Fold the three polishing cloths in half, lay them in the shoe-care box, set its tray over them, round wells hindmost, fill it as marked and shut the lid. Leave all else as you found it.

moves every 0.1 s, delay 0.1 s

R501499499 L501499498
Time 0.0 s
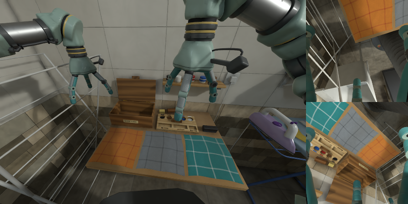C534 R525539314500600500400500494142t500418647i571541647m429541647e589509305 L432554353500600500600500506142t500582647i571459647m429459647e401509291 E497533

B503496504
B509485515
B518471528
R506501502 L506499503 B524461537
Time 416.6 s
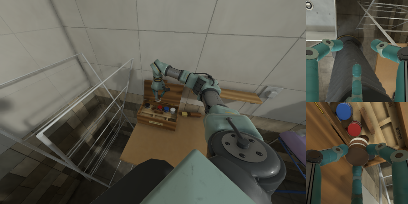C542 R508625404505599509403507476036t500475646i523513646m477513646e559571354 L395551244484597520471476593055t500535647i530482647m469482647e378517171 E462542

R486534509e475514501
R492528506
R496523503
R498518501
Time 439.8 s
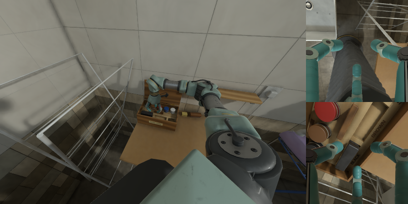C542 R509639384502600507476507403054t500465647i530518646m470518647e571575350 L395551244484597520471476593055t500535647i530482647m469482647e377517171 E462542

R556496488506498498500
R556497489506499498500
R556498489506499498500
R555498490507499498500t500499499m499501500
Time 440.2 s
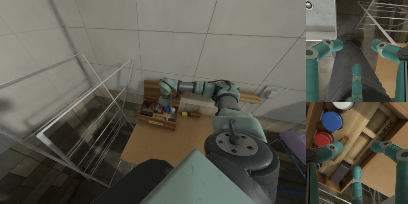C542 R525638381504599513478514403055t500465647i531518646m469518647e584571345 L395551244484597520471476593055t500535647i530482647m469482647e377517171 E462542

R552498491507498498500
R550499493507498499500
R549503495507497499500
R550506497507497498500
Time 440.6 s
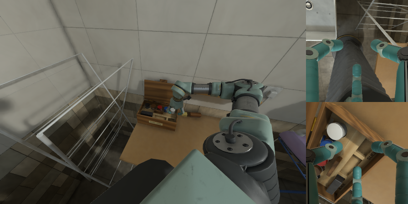C542 R546639379506597523481524405056t500464646i531518646m469518647e603563334 L395551244484597520471476593055t500535647i530482647m469482647e377517171 E462542

R550509498507496498500
R550511500507496498500
R549514502507496498500
R548516504507496498500
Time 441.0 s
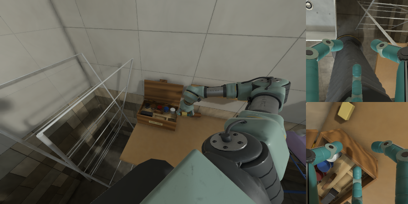C542 R563643380507595531486532406056t500464646i531518646m469518647e611555326 L395551244484597520471476593055t500535647i530482647m469482647e377517172 E462542

R545518507507496498500
R542519509507496498500
R539520512506497499500
R537522514505497499500
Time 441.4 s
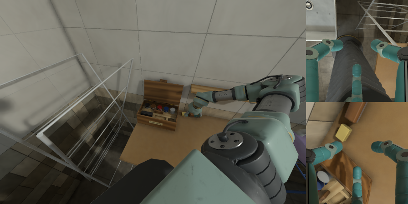C542 R578650383507592539491540409056t500464646i531518646m469518647e614552322 L395551244484597520471476593055t500535647i530482647m469482647e377517172 E462542

R535525518
R531528521503498499500
R524528522
R517527520502499500500
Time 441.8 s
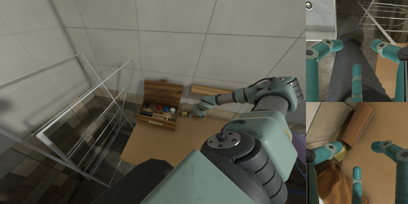C542 R589659391507590542494543410056t500464646i531518646m469518647e612556324 L395551244484597520471476593055t500535647i530482647m469482647e377517172 E462542

R510522515
R505516510
R502508505
hold
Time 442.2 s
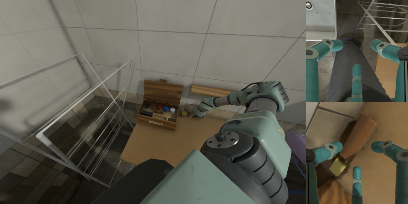C542 R592666395506590543494544410056t500464646i531518646m469518647e609561327 L395551244484597520471476593055t500535647i530482647m469482647e377517171 E462542

R501499500
hold
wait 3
R499499498
R498499498
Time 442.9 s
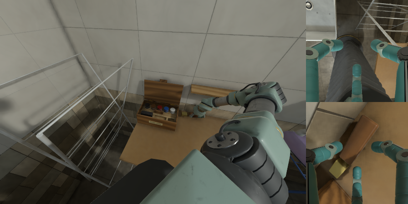C542 R592667396506590543494544410056t500464646i531518646m469518647e609562327 L395551244484597520471476593055t500535647i530482647m469482647e377517172 E462542

hold
hold
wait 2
R500499500
hold
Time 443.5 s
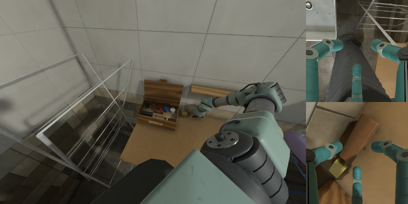C542 R591667396506590543494544410056t500464646i531518646m469518647e609562327 L395551244484597520471476593055t500535647i530482647m469482647e377517172 E462542

R501501502
R501502502
R501504503
R501504502501499499500
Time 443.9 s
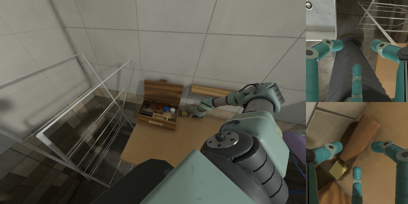C542 R592668397506590543494544410056t500464646i531518646m469518647e608563328 L395551244484597520471476593055t500535647i530482647m469482647e377517172 E462542

R501504502
R501504501
R501505501
R501505500
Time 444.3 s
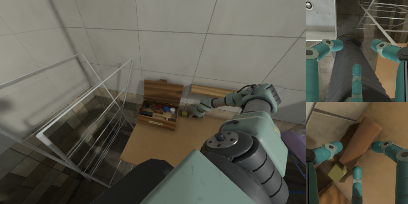C542 R592670398507590544495544411056t500464646i531518646m469518647e607565329 L395551244484597520471476593055t500535647i530482647m469482647e377517172 E462542

R500505500
R500505500
R500505500
hold
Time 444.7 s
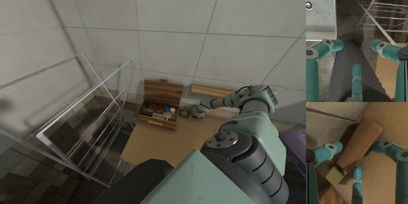C542 R592672398507590544495544411057t500464646i531518646m469518647e606566329 L395551244484597520471476593055t500535647i530482647m469482647e377517172 E462542

R500502499i501500500
hold
hold
hold
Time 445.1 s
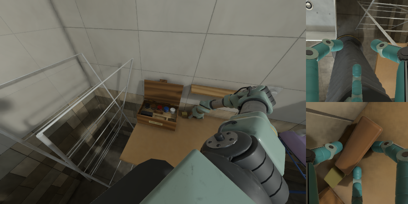C542 R592673398507590544495544411057t500464646i532518646m469518647e606568329 L395551244484597520471476593055t500535647i530482647m469482647e377517172 E462542

Rt500504500i496498500m504497500
hold
Rt500504500i496498500m504497500
Rt500498500i496497500m505497500
Rt500498500i496497500
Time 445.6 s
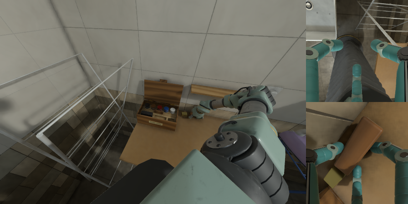C542 R592674398507590544495544411050t500466646i528517647m472516647e606568329 L395551244484597520471476593055t500535647i530482647m469482647e377517172 E462542

Ri496497500m505497500
Ri496497500m505497500
Ri496497500m505497500
Ri495497500m505497500
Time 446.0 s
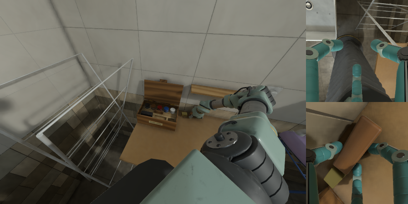C542 R592674398507590544495544411044t500464647i524515647m478513647e606568329 L395551244484597520471476593055t500535647i530482647m469482647e377517172 E462542

Ri495496500m505497500
Ri495496499m505496499
Ri495496499m501499499
Rt500501500i495496499
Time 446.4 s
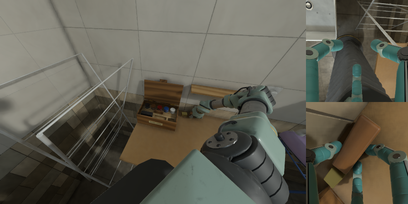C542 R592674398507590544495544411039t500462647i519512647m482511647e606568329 L395551244484597520471476593055t500535647i530482647m469482647e377517172 E462542

Rt500501500i495496500
Ri495496500
Ri495496499
Ri494495499
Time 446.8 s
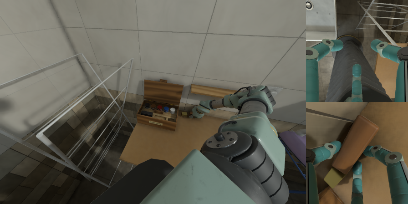C542 R592674398507590544495544411036t500462647i515510648m481512647e606568329 L395551244484597520471476593055t500535647i530482647m469482647e377517172 E462542

Rt500503499i496497498m502498499
Rt500507498i493495496m506496497
Rt500509498i492494495m508495497
hold
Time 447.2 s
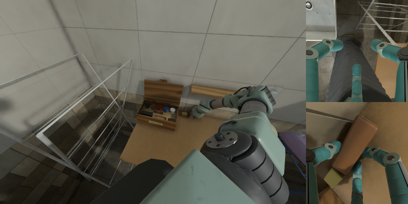C542 R592674398507590544495544411030t500463646i511509646m485510645e606568329 L395551244484597520471476593055t500535647i530482647m469482647e377517172 E462542

Ri496494497m503496498
Rm501496499
Ri498493498
hold
Ri496494497m503497498
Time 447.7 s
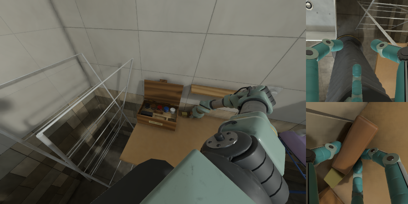C542 R592674398507590544495544411028t500463647i510509645m487509645e606568329 L395551244484597520471476593055t500535647i530482647m469482647e377517172 E462542

hold
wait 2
Re501503498
hold
Re504507494
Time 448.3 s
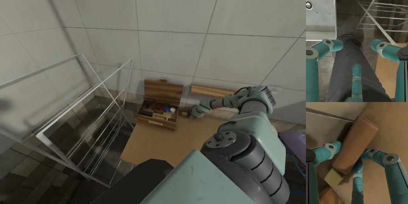C542 R592674398507590544495544411027t500463647i509509645m488509644e606568329 L395551244484597520471476593055t500535647i530482647m469482647e377517172 E462542

hold
hold
Re503507495
hold
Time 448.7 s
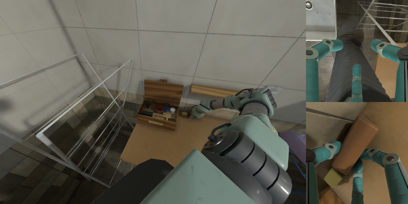C542 R592673399507590544495544411027t500463647i509509645m488509644e607570328 L395551244484597520471476593055t500535647i530482647m469482647e377517172 E462542

Re503509495
Re504509493
hold
Re503510494
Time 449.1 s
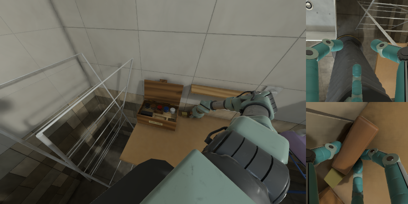C542 R592673398507590544495544411027t500463647i509509645m488509644e609572325 L395551244484597520471476593055t500535647i530482647m469482647e377517172 E462542

Re503512493
Re504514490
Re504516489
Re504517488
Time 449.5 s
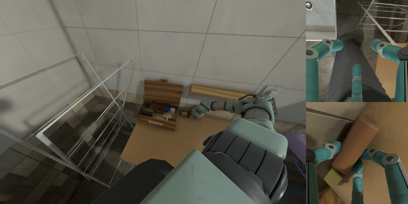C542 R592673398507590544495544410027t500463647i509509645m488509644e610576322 L395551244484597520471476593055t500535647i530482647m469482647e377517172 E462542

Re504520486
Re503522486
Re502523486
R500497496
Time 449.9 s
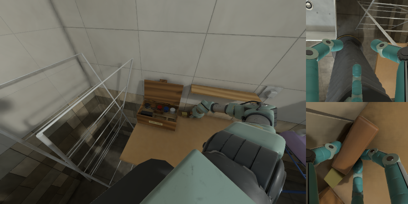C542 R592673398507590544495544410027t500463647i509509645m488509644e611583318 L395551244484597520471476593055t500535647i530482647m469482647e377517172 E462542

R500497493500501500500
R500496489500502500500
R500497484500504500500
R501497480500505500500
